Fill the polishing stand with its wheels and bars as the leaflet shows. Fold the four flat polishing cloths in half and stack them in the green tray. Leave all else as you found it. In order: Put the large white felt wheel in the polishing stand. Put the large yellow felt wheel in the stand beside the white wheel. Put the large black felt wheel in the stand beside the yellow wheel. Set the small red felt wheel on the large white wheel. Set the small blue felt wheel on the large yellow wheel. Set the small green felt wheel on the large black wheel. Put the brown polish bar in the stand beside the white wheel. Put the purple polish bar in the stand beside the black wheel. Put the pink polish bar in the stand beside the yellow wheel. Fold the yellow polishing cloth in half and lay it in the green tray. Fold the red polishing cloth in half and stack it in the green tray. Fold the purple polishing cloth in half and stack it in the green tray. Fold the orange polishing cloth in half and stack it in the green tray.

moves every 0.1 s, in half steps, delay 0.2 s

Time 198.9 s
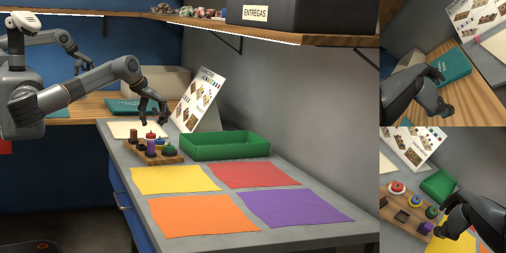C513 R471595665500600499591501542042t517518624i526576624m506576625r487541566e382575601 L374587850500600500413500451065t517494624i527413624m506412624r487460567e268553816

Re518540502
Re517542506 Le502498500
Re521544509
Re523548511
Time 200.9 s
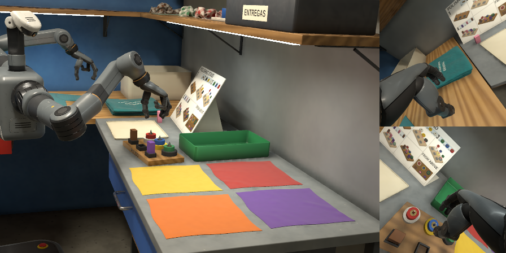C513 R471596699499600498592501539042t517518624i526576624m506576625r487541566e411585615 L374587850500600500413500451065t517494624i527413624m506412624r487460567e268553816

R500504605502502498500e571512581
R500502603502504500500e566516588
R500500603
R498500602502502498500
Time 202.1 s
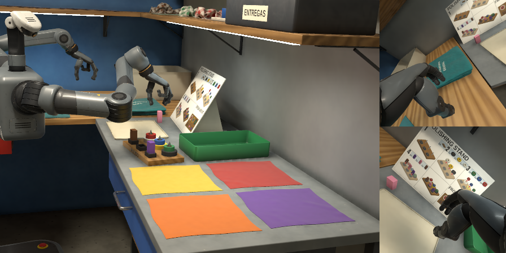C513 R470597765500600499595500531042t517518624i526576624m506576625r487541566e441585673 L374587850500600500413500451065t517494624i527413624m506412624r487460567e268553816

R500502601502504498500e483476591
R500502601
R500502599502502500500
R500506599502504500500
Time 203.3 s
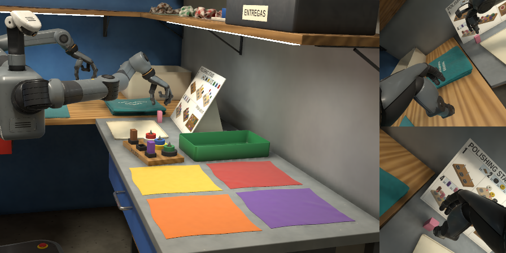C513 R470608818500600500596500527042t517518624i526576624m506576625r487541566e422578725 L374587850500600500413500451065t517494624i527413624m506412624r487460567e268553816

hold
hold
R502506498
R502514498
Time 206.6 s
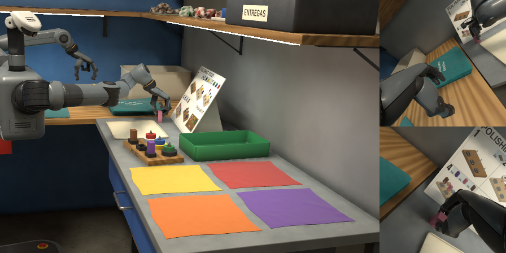C513 R471621818500600500597500526015t517529623i525561624m506560624r487541564e422583723 L374587850500600500413500451065t517494624i527413624m506412624r487460567e268553816

hold
Rr500500497
hold
R500490500
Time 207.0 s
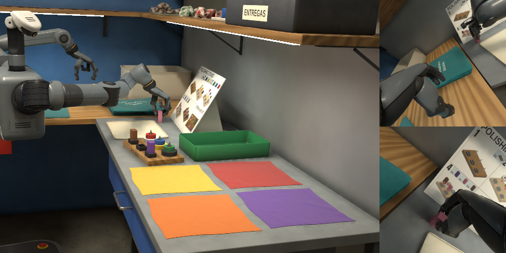C513 R471621818500600500597500526015t517529623i525561624m506560624r487541561e422583723 L374587850500600500413500451065t517494624i527413624m506412624r487460567e268553816

R500472500t502518495m500490496r500501497
R500446500
R500422498
R497414488
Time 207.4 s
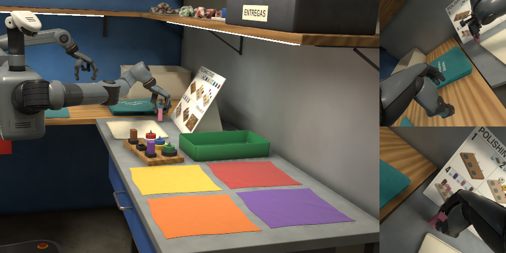C513 R471617818499600500597501526015t517529623i525561624m506560624r487541558e422582724 L374587850500600500413500451065t517494624i527413624m506412624r487460567e268553816

R496418469498498500500r500501499
R496434449e539480446
R497456427500496500500
R496476413500496500500
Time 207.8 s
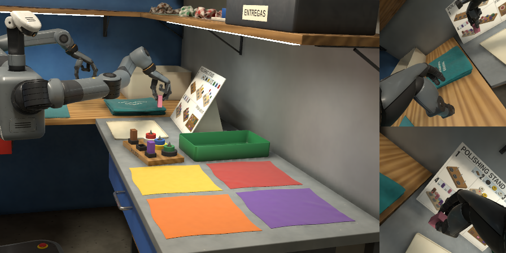C513 R470600814500600500596500527015t517529623i525561624m506560624r487542556e424575722 L374587850500600500413500451065t517494624i527413624m506412624r487460567e268553816

R495492409500496500500
R493498409500496502500
R493502409498496502500e530518413
R493502409498496502500
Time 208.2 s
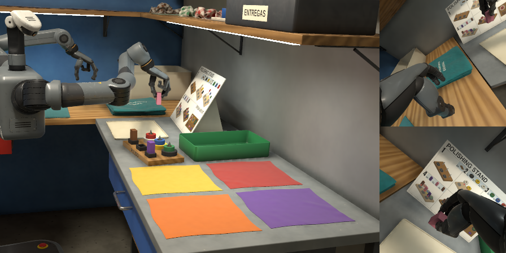C513 R469595795501600501596499529015t517529623i525561624m506560624r486543556e435577704 L374587850500600500413500451065t517494624i527413624m506412624r487460567e268552816

R493500409500496502500
R493500409500496502500
R493502409498496502500
R493502409498496502500
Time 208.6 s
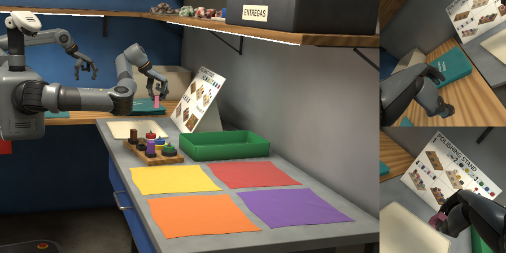C513 R468595778500600501595499532015t517529623i525561624m506560624r486543556e440582685 L374587850500600500413500451065t517494624i527413624m506412624r487460567e268553816

R493502409498496500500
R491502406500496500500e487506408
R491502406500496502500
R493500409498496502500
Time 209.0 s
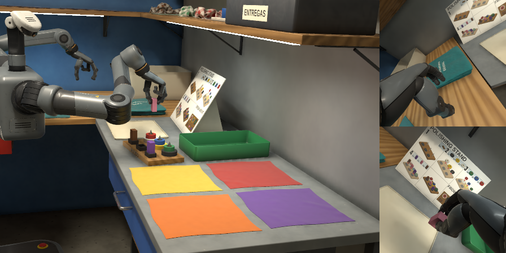C513 R466595756501600500594499535015t517529623i525561624m506560624r486543556e440586667 L374587850500600500413500451065t517494624i527413624m506412624r487460567e268553816

R493500409498496502500
R493500409500496502500
R493500409500496502500
R493500409500496500500
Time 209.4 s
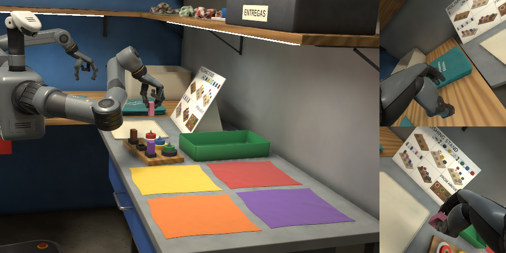C513 R465595736500600500593500538015t517529623i525561624m506560624r486543556e435586646 L374587850500600500413500451065t517494624i527413624m506412624r487460567e268553816

R493500409500496500500
R493500409
R493498410498496500500
R493498410498494500500
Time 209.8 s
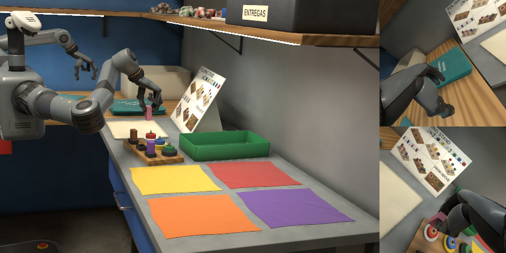C513 R464595716500600501591499541015t517529623i525561624m506560624r486543556e423584626 L374587850500600500413500451065t517494624i527413624m506412624r487460567e268553816

R493500410
R495508411500498502500
R496518413500498502500
R496536431
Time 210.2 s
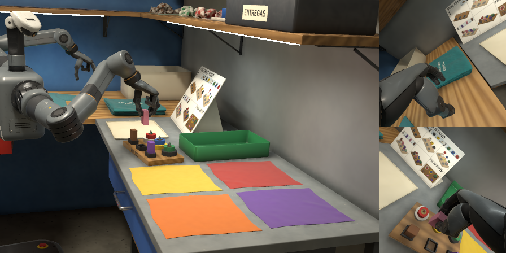C513 R462595697501600500590499544015t517529623i525561624m506560624r486543556e408588613 L374587850500600500413500451065t517494624i527413624m506412624r487460567e268553816

R497558461i499492498m500490495
R500560486498500500500
R500548498
R500528500
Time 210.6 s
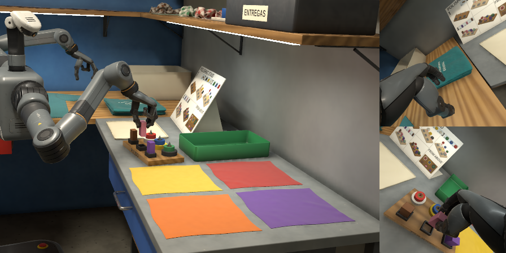C513 R461604685500600500589500545015t517529623i525561624m506560624r486543556e398604610 L374587850500600500413500451065t517494624i527413624m506412624r487460567e268553816

R500512500
hold
hold
hold
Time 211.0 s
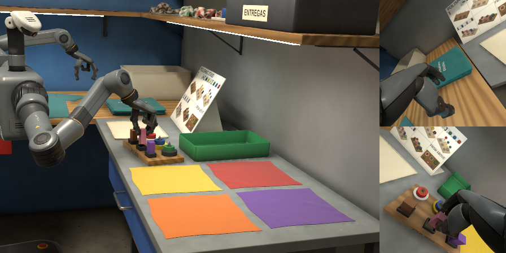C513 R461610685501600500589500545015t517529623i525561624m506560624r486543556e394607610 L374587850500600500413500451065t517494624i527413624m506412624r487460567e268553816

R500502500500498502500
R498504500500496502500
R498506498500494500500
R498506498500492500500
R498506500
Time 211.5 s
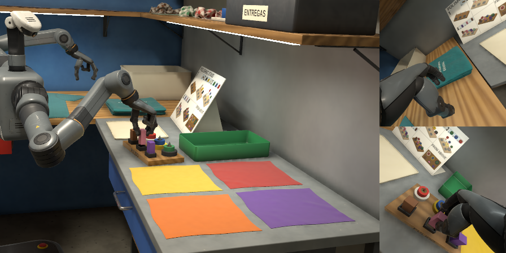C513 R461610685500600499589501547015t517529623i525561624m506560624r486543556e394608610 L374587850500600500413500451065t517494624i527413624m506412624r487460567e268553816

R498504500502496500500
hold
hold
hold
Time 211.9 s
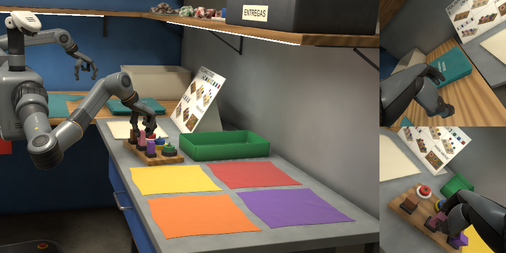C513 R461611684500600500586500551015t517529623i525561624m506560624r486543556e393609610 L374587850500600500413500451065t517494624i527413624m506412624r487460567e268553816

hold
R500500502
R500504502
R498508500
R498510500
R500510500
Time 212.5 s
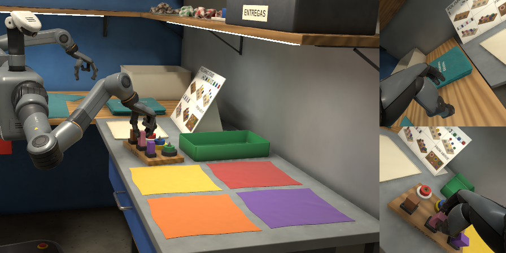C513 R461612685500600500586500551015t517529623i525561624m506560624r486543556e393609610 L374587850500600500413500451065t517494624i527413624m506412624r487460567e268553816

R500512500
R500512500
R500508500
hold
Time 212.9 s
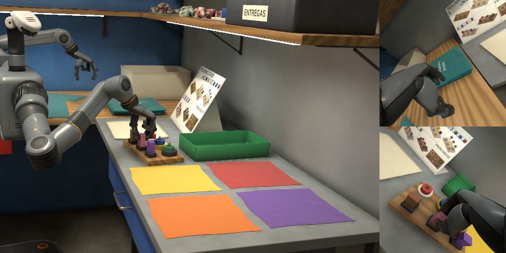C513 R461615685500600500586500551015t517529623i525561624m506560624r486543556e391611610 L374587850500600500413500451065t517494624i527413624m506412624r487460567e268553816

hold
R500500500
hold
Rt501509498i500496499m500495498
Rt500499500i500499500m500499500
Ri500501500m500501500
Rt500499500i500502500m500502500
Rt500499500i500503500m500503500
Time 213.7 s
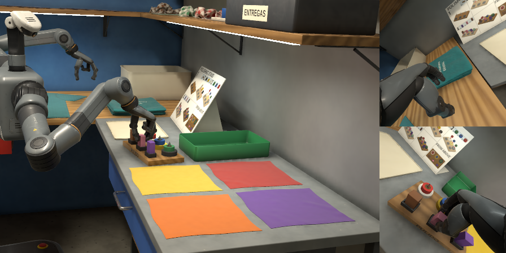C513 R461615685500600500586500551015t517528623i525561625m506560624r486543556e391611610 L374587850500600500413500451065t517494624i527413624m506412624r487460567e268553816

Rt500498500i500503500m500503500
Rt500492500i501509500m500510500r500499504
Rt500490500i501512500m500513500r500499505
Rt500493500r500499505
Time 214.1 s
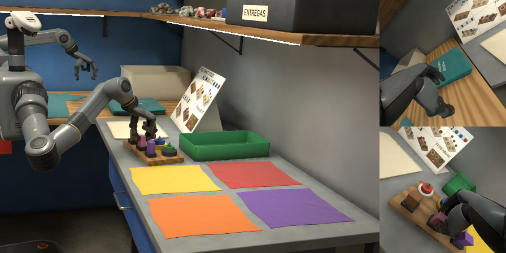C513 R461615685500600500586500551021t517526624i525564625m506563624r486543556e391611610 L374587850500600500413500451065t517494624i527413624m506412624r487460567e268553816

Rr500499506
Rr500499505
Rr500499504
Rr500500502
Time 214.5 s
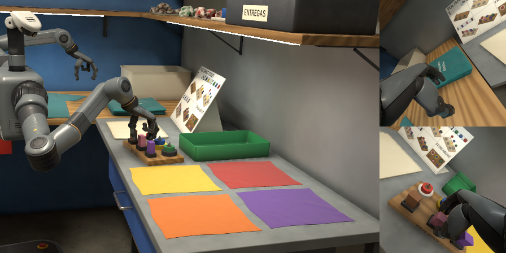C513 R461615685500600500586500551041t517518624i526575625m506575625r487541562e391611610 L374587850500600500413500451065t517494624i527413624m506412624r487460567e268553816

hold
Rr500500501
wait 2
R500486500t500495500i501506500m500506500 L512502485i500501500m500501500
R500470500t500493500i501507500m500507500 L526504469t500495500i500503500m500502500r500500499
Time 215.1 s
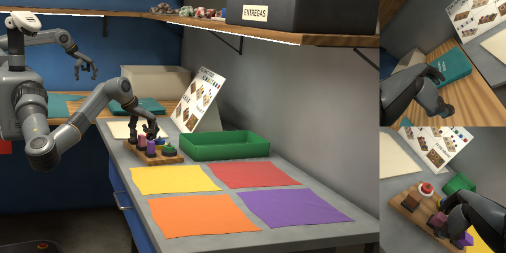C513 R461615685500600500586500551042t517517624i526576625m506576625r487540567e391611610 L374587850500600500413500451065t517494624i527413624m506412624r487460567e268553816

R500454500 L542504453500502500500t500497500r500500499
R500444504m500503500 L551506440t500497500
R498442516 L556506434500502500500t500491500i500505500m500505500r500500499
R499448528500502500500 L556506434500504500500t500499500i500501500m500501500r500500501
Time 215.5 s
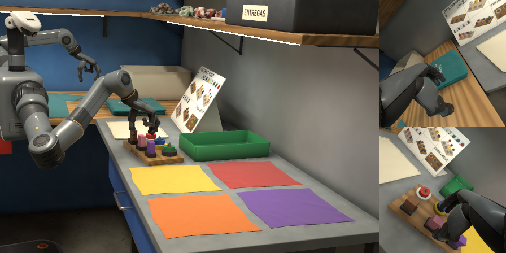C513 R461608685500600500586500551054t517511624i527582625m506582625r487540567e394609610 L381588842500600500412500452060t517491624i527416624m506414624r487460566e271552819

R497462542 L556506434t500493500i500504500m500504500r500500499
R496474554500504500500 L558506434t500503500i500499500m500501500r500500501
R495486562500504500500 L558506434500502500500m500501500
R494492564500504500500 L558506434498504500500m500499500
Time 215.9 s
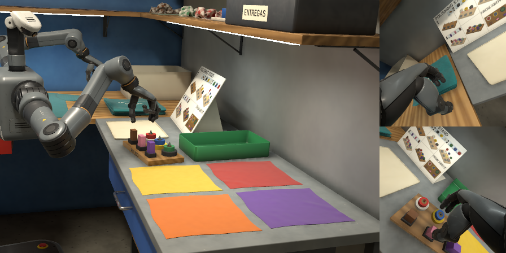C513 R460598692500600500587500549056t517511624i527583625m506583625r487540567e402600611 L393590828500600501412500453052t517486624i527419624m506417625r487460566e282552828

R494494566 L556506434e586510536
R492496566502502500500 L556506434500502498500
R492496564502504500500 L556506434500504498500
R495496562 L556506434500504500500
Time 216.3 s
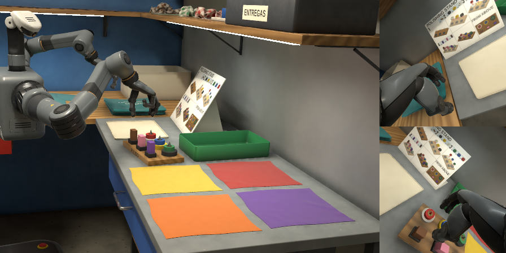C513 R459596706499600499588501547056t517511624i527583625m506583625r487540567e409586614 L406591814500600500411500455055t517489624i527417624m506417625r487460567e301555838

R494496564502504500500 L556506434
R494496566500504500500 L558508434500502500500
R494496566 L556506434
R492496564500502498500 L554506434500504500500
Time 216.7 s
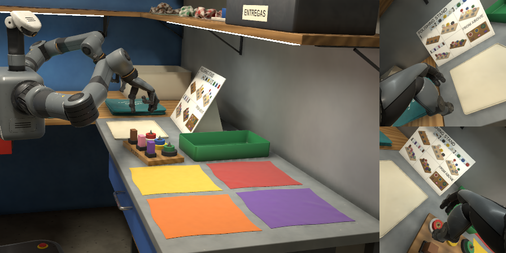C513 R457596719499600499590501544056t517511624i527583625m506583625r487540567e418578621 L419592799500600500410500456055t517489624i527417624m506417625r487460567e323557842

R493496558502504498500 L550506437
R494496552 L545504447e565494476
R496498538500502500500 L535504460498502498500
R497498526 L523502473
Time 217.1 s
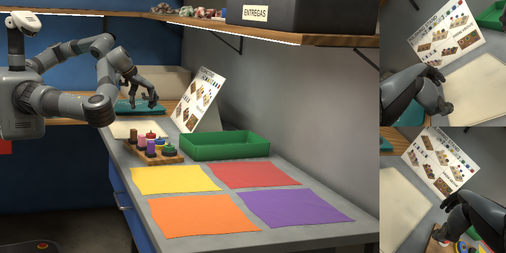C513 R456595732500600500591500542056t517511624i527583625m506583625r487540567e430581636 L431594786499600500409499458055t517489624i527417624m506417625r487460567e343558838

R496498514 L510500487
hold
hold
L500500500
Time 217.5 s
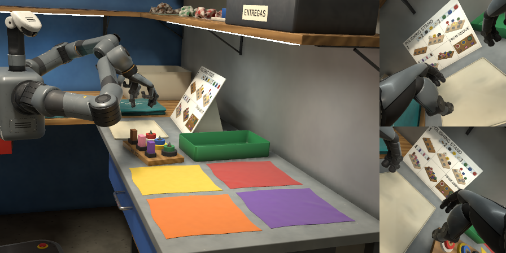C513 R455595737500600499591500541056t517511624i527583625m506583625r487540567e434582643 L435594781500600500409500459055t517489624i527417624m506417625r487460567e350557835

hold
B500500497
B500500491
B500500483
B500500476
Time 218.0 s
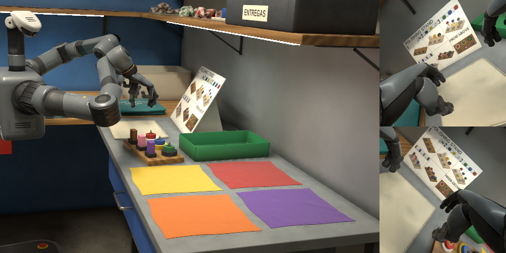C513 R455595737500600499591500541056t517511624i527583625m506583625r487540567e434582642 L435594781500600500409500459055t517489624i527417624m506417625r487460567e351557835

B500500470
R500500498 L500500498 B500500465
R500498498 B500500459
L500498498 B500500454
